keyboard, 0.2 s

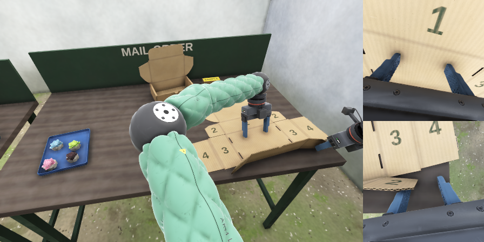R 543 567 469, -12 91 40, 96 -1 30, 55. L 303 579 562, 10 94 -32, 96 0 29, 90. Base. Camera 1416, -2 67 74, 100 3 0

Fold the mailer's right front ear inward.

R> w25 k1
